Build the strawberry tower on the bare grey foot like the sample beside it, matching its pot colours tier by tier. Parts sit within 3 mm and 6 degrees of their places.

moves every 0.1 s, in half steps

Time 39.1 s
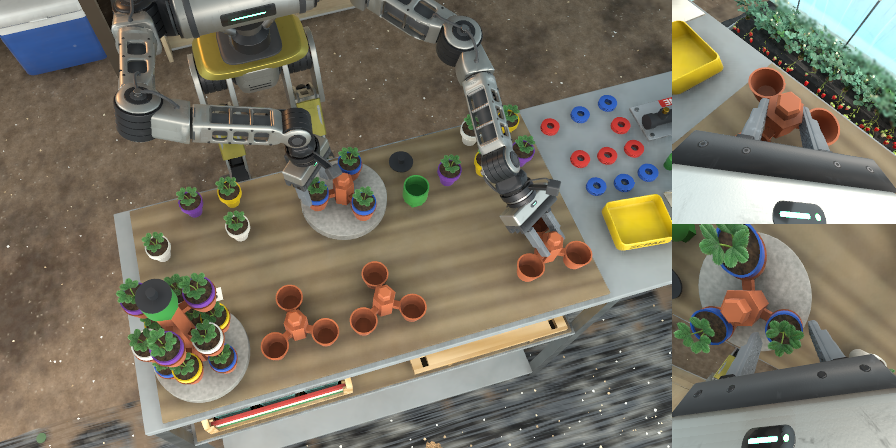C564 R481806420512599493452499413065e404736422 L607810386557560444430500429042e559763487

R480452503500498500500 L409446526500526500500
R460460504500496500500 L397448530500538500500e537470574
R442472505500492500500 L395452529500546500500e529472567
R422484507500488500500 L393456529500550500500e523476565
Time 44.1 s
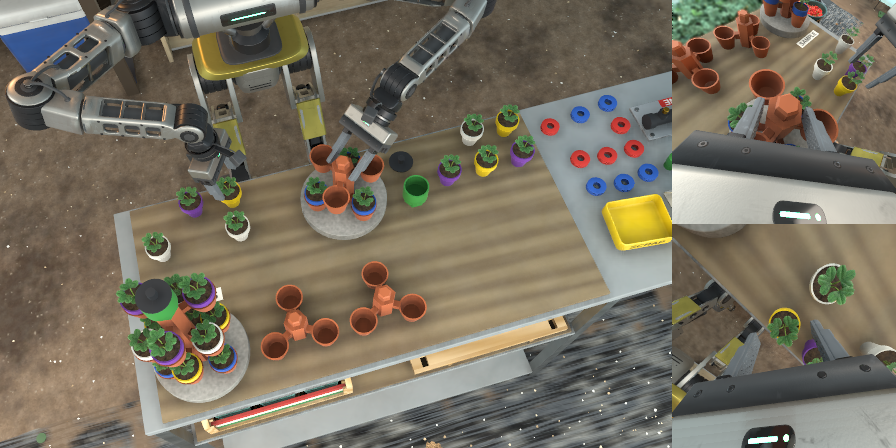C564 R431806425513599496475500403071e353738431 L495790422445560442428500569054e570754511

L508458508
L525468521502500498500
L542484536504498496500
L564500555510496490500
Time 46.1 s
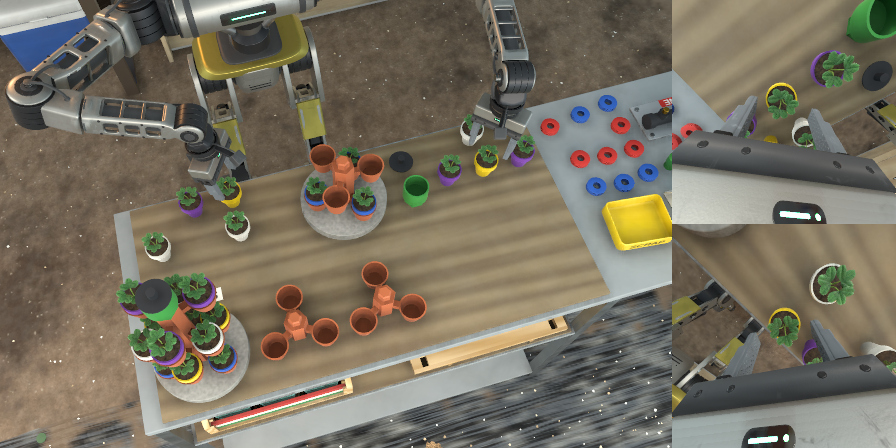C564 R431806425513599496475500403071e353737431 L578805444493599488413500549072e571751522

L502504498
hold
hold
L500508500
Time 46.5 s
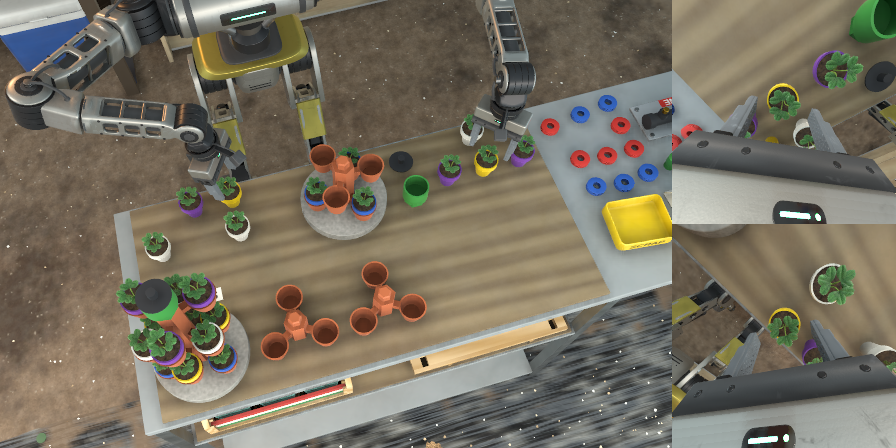C564 R431806425513599496475500403071e353737431 L578806444494599488413500549072e571752522

L500516500500498500500
L502530500
L502538500
L502542500
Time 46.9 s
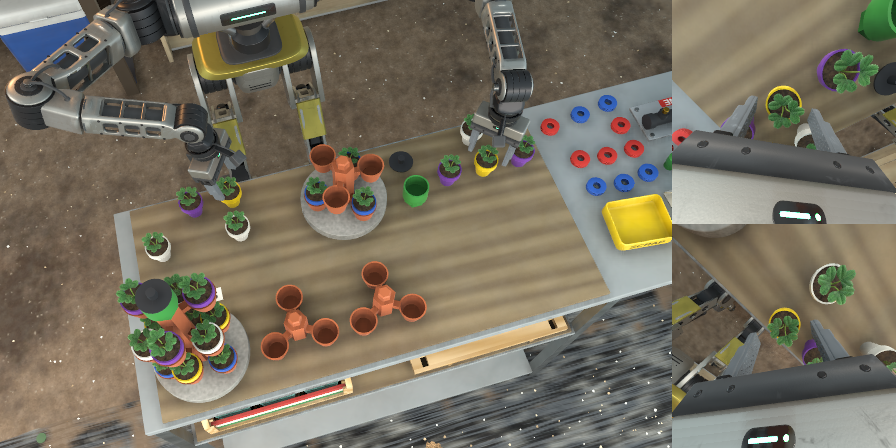C564 R431806425513599496475500403071e353737431 L579813444493599488412500548072e571753521

L502538500
L502528500
L500518500
hold
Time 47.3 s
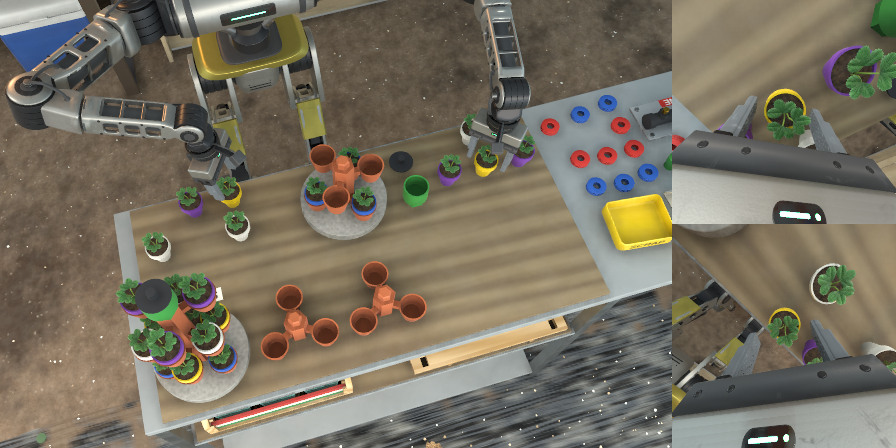C564 R431806425513599496475500403071e353737431 L579818444494599488412500548072e571754521

L500502500500500500477
L500500500
hold
hold
L500498500
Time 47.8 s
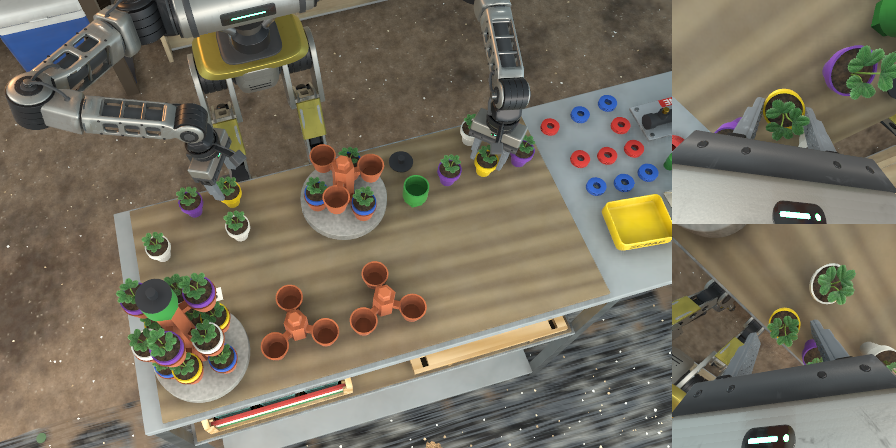C564 R431806425513599496475500403071e353737431 L579818444494599488412500548053e571754521

L500488500500500500495
L500472500
L494448498
L486426497500502500500
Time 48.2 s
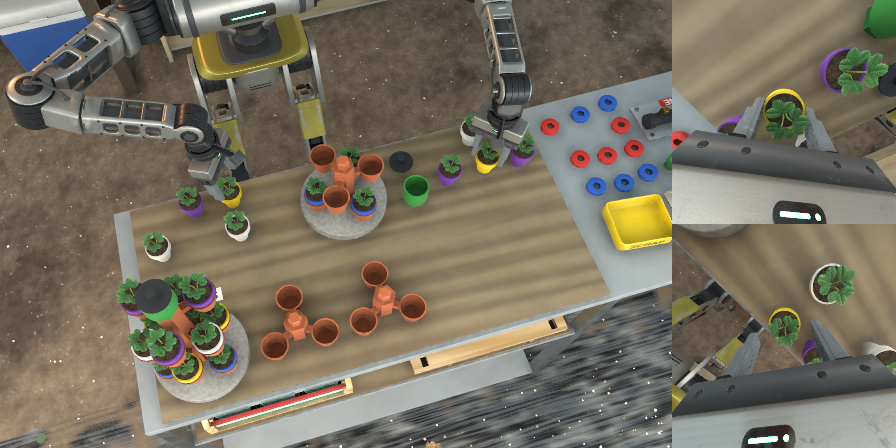C564 R431806425513599496475500403071e353737431 L578812444494599488412500548053e571753521

L468408493500506500500
Re502500500 L444402488500510500500e499474488
L417412480500512500500
L399428478500514502500
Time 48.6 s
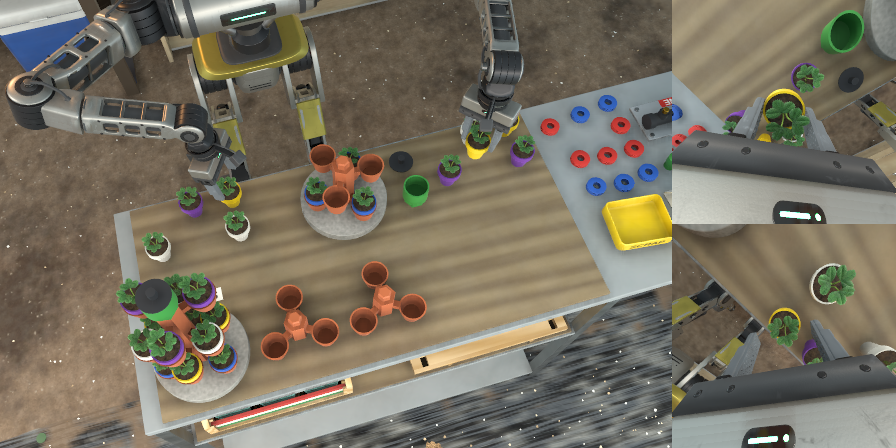C564 R431806425513599496475500403071e353737431 L570795442493599488415501553053e571748519

L385448473500514502500
L377462471500514500500
L373476471502516500500
L375484471500514502500e483480435
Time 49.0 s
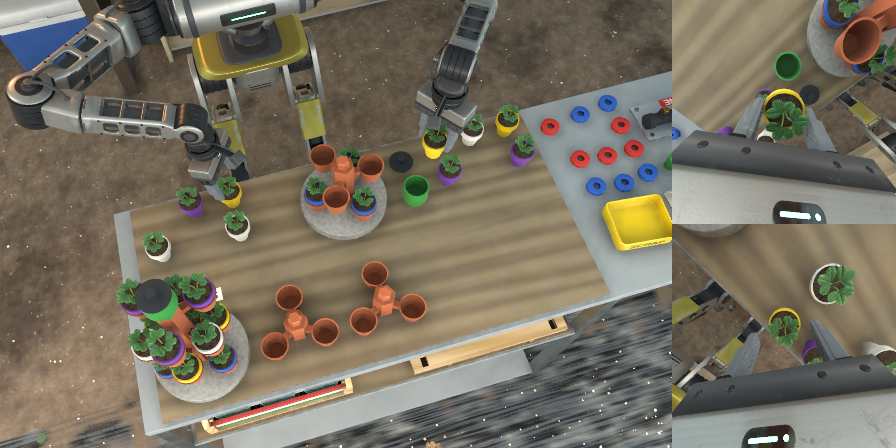C564 R431806425513599496475500403071e353737431 L541784435492599489422500563053e569746508

L379490473500512502500e479480435
L387492475500512500500e473488429
L407496480e475496439
L429498483500504502500e476494451
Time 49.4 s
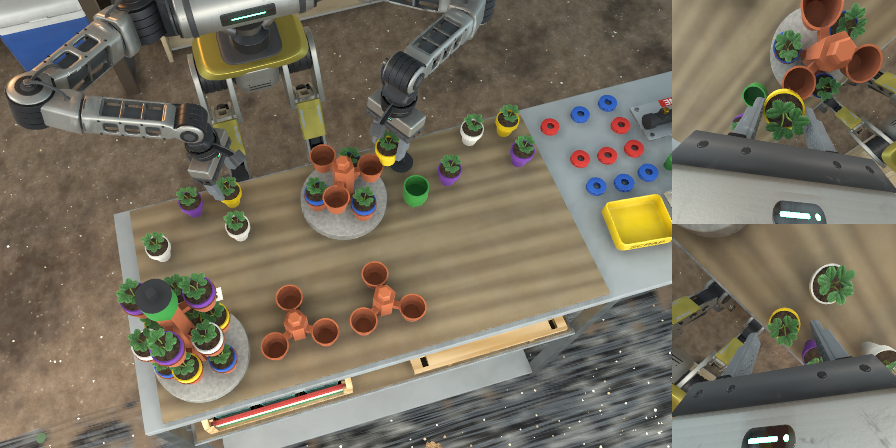C564 R431805425513599496475500403071e353737431 L518782430491599490427500568053e563743493

L450500490e483494469
L470500493
L486500495
hold
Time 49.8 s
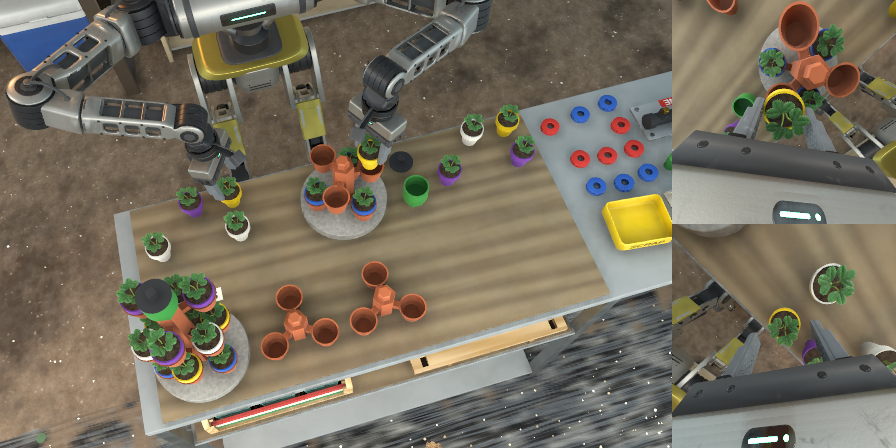C564 R431806425513599496475500403071e353737431 L510782428490599490428500569053e561742488

hold
hold
R500506500 L502508502
R498516500 L504516502
R498530502 L504526502
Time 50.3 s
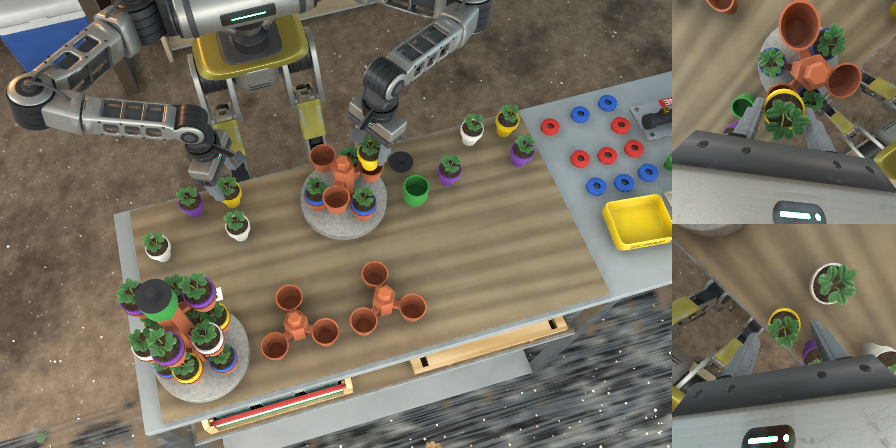C564 R431807425513599496475500403071e353738430 L511784428490599490428500569053e561743489

R498540502502500500500 L502534500
R498544502 L500538500
R500540500 L500534500
R500528500 L500524500
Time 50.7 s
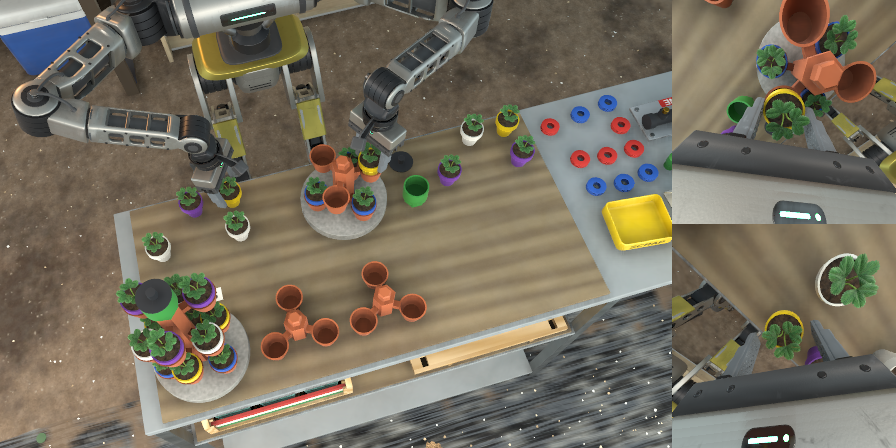C564 R431816425513599497475501403071e354742429 L511791428490599490428500569053e562746489

R500516500 L500516500
R500508500 L500508500
R500502500500500500477 L500502500500500500513
L500500500
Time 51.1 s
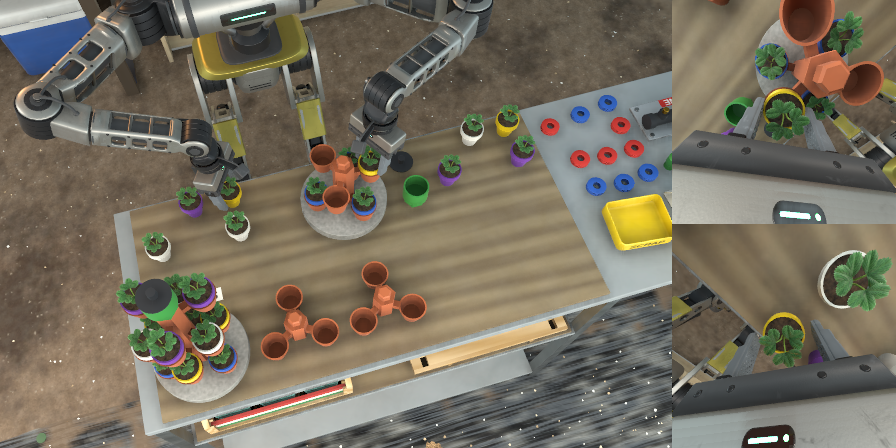C564 R431818425513599497475501403064e354743429 L511793428490599490428500569054e562747489

hold
hold
L500498500
R500492500 L500488500
R500482500 L500472500
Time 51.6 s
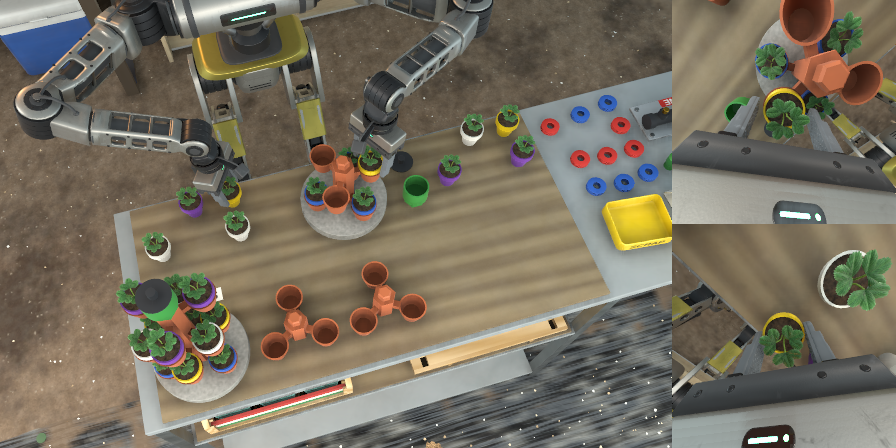C564 R431817425513599497475501403053e354743429 L511792428490599490428500569066e562746489

R504466500 L502448502
R510452502 L508430504
R522434503 L527432513500498500500
R532422505e526458495 L551448526500494500500
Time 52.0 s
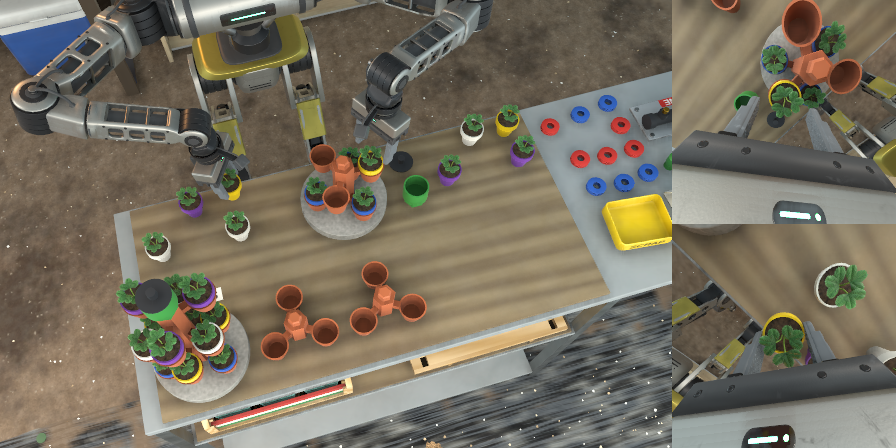C564 R433807425514599497476501403053e355739429 L513780430490599490427500569066e562742491

R542418508e534452493 L578476539500488500500
R550420510 L598502550500482500500
R564432511 L610520557500480500500
R575444513 L614528559500478498506
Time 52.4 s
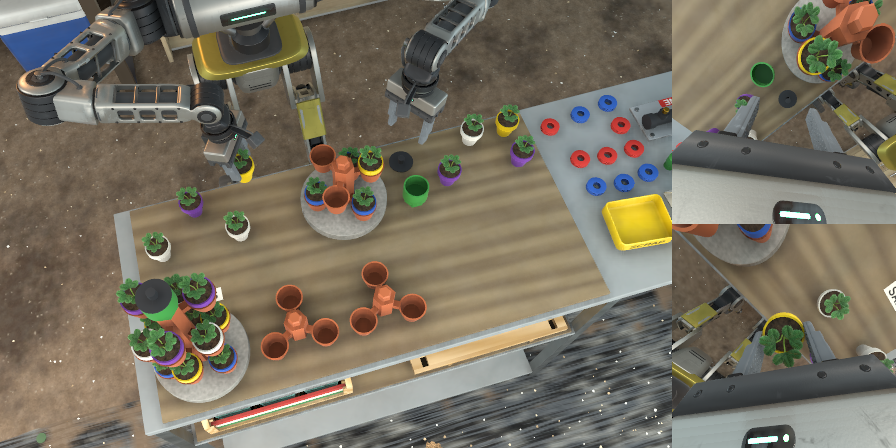C564 R443791427513599497475501403053e364729427 L533778440491599488420500560066e569744508

R587458516 L614534559500476498500
R595468518 L614538559500476500500
R599478518e598478494 L612540559502478500500
R599486516e596482500 L612540559500476500500
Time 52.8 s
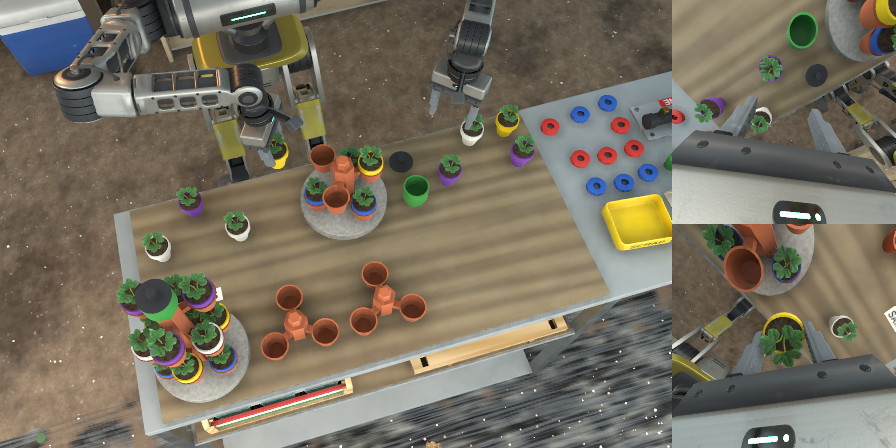C564 R460784430513599497475501403053e385724425 L554785451493599487412500547072e571749529

R587492514 L612540559500476498500
R575494513 L612542557500478498500
R562498511 L604546553500480500500
R548498508 L594546548500482500500
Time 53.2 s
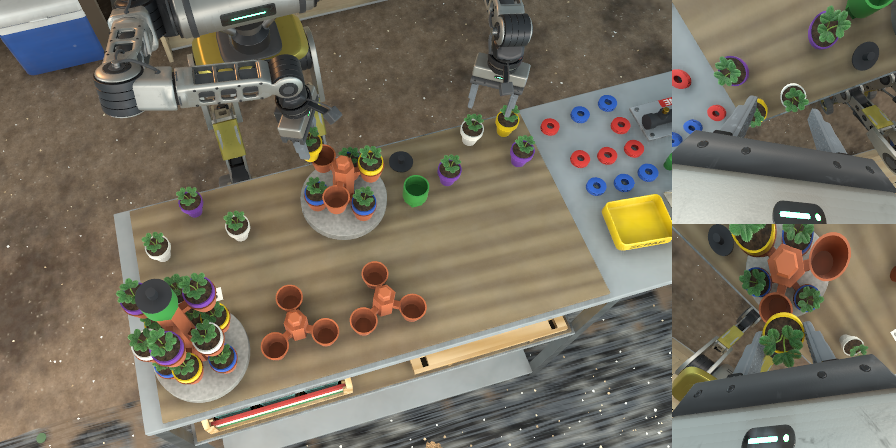C564 R480782434513599497475501403053e401723426 L580795464496599486405500530072e569750542

R532498505 L576544541500488498500
R518500503 L557540530
R508500502 L533532517
L516522507
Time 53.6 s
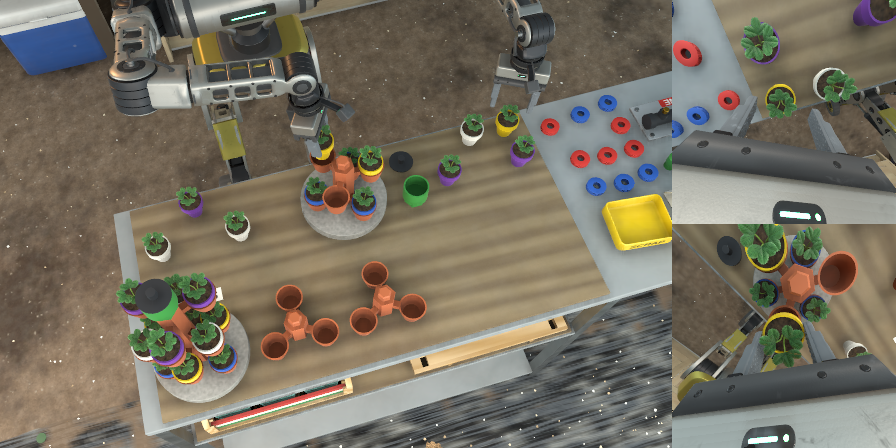C564 R485782435513599497476501403053e406723427 L593803471497599486403500525072e568750546

L506512502
hold
hold
hold
R500508498 L500506500
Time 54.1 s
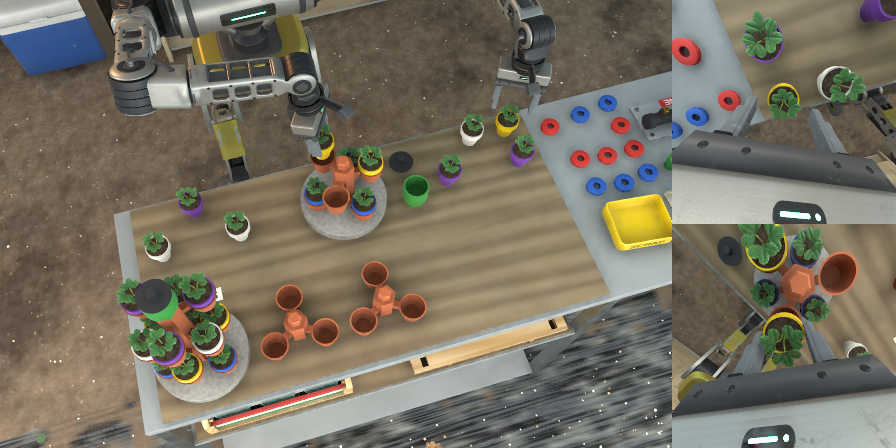C564 R485782435513599497476501403053e406723427 L594806472497599486403501525072e568750546

R500518498 L500514500
R500528500 L500530500502498502500
R500534500 L500540498
R500538500 L500544498
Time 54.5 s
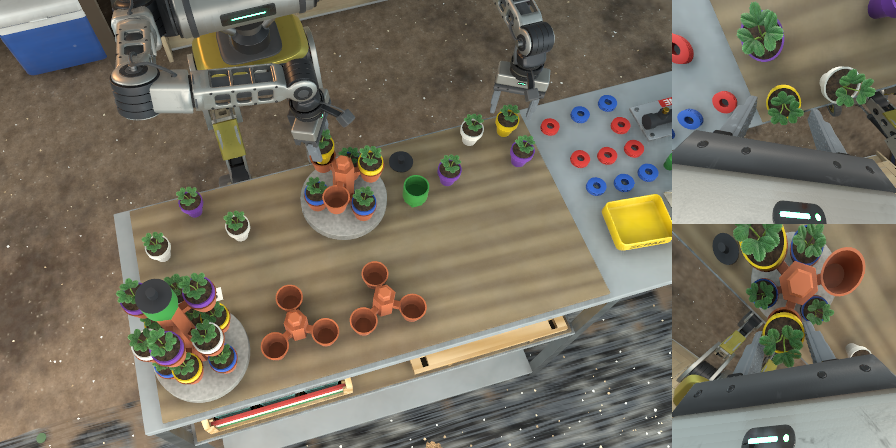C564 R485787435513599497476501403053e406726426 L594811472496599487403500524072e568751545

R500534500 L500538500
R500526500 L500528502
R500516500 L500518500
hold
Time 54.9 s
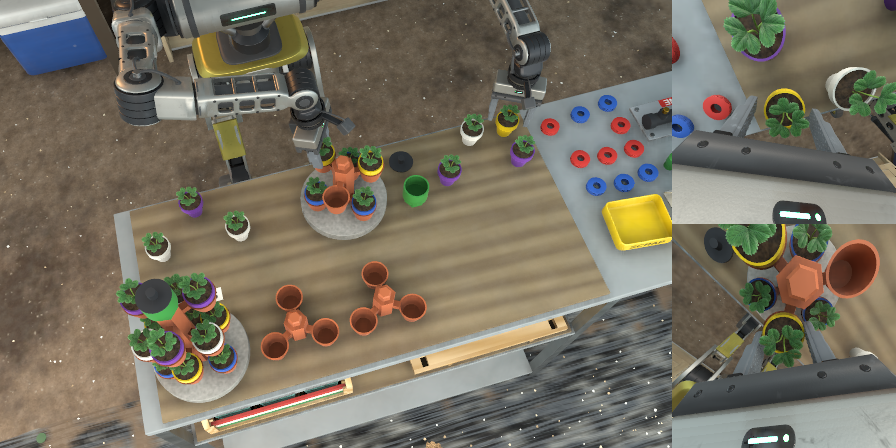C564 R485793434513599497475501403053e407728425 L594818471496599487403500524072e568751544

R500502500500498500513 L500502500500500500477
hold
R500502500500500500500
hold
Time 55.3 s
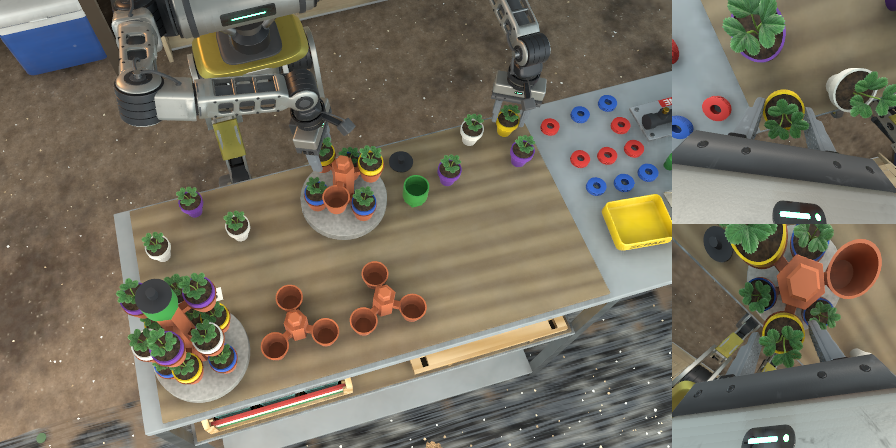C564 R485793434514599497476500403066e407728425 L594818471496599487403500524053e568751544

R500498500 L500498500
R500490500 L500488500500500500495
R500480500 L500474500
R498464500 L498450498
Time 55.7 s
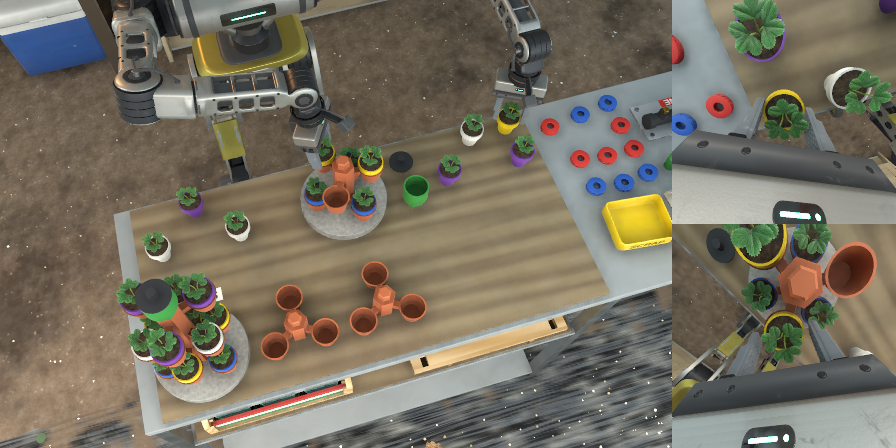C564 R485791435513599497476501403066e407728425 L594814472496599487403500524053e568751545

R498450500 L494428492
R490440496 L485412479
R478440489 L473408467
R459454478 L462416452
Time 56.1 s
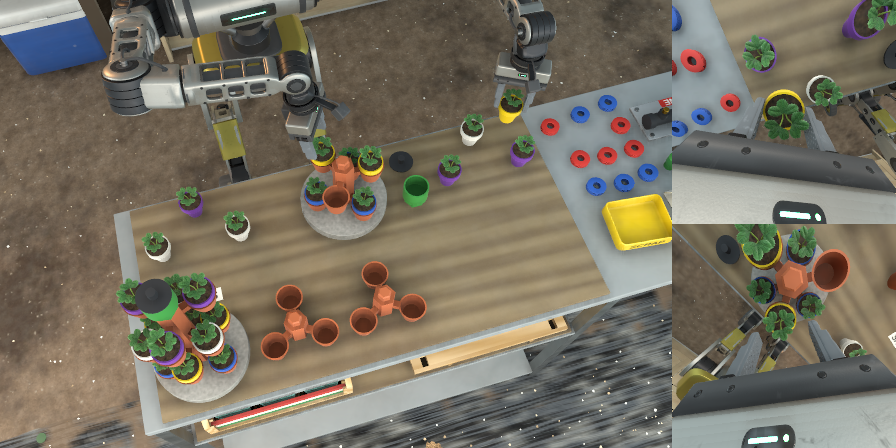C564 R482778433514599497476500403066e403723426 L590796466497599487403500524053e569750543

R441474471 L453428440
R425496465e424498495 L441442423e509488432
R416514460 L432454413
R410526456 L426466407
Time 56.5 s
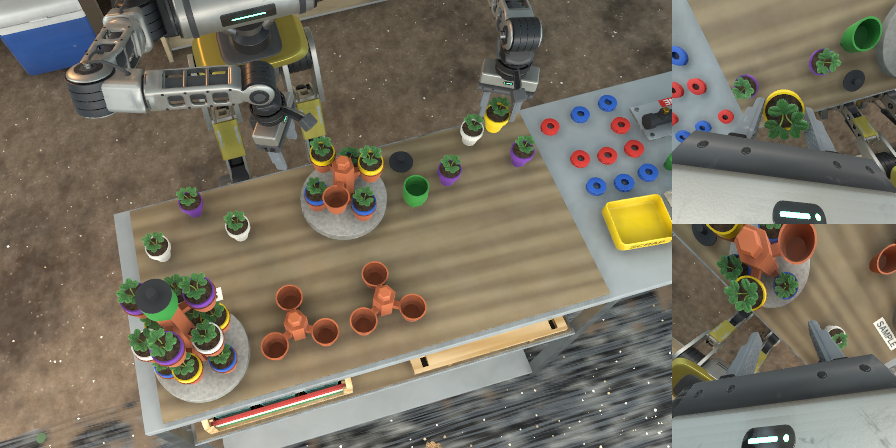C564 R465778425514599497476500403066e388722425 L577784450497599487403500524053e571748529

R408530454500500500500 L420478404
R408532454 L414482406
R406534456500500500506 L408480412
R406534456e415526518 L401480422
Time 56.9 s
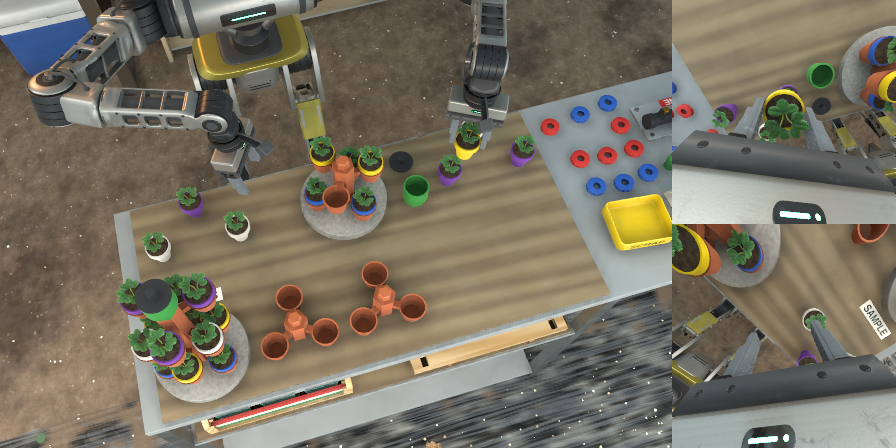C564 R445785416514599497476501403072e368729426 L558780430497599487403500524053e569745509

R408534456 L395480429
R410534456 L391480439
R408536456 L386482449e465480426
R408536456 L382480459e461478430
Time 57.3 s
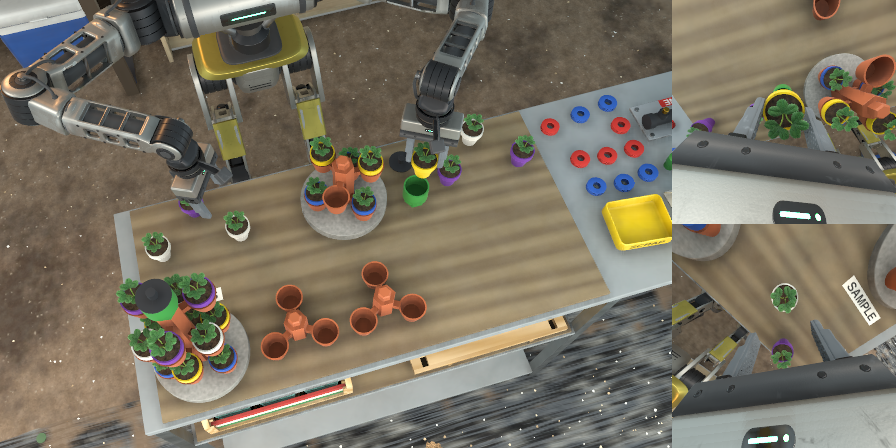C564 R426793406514599497476501403072e352735432 L534776418497599487403500524053e563741492

R408536456 L377482467e457476434
R410536456498500502500 L375484471
R412534456 L377490475
R420532462 L383500477
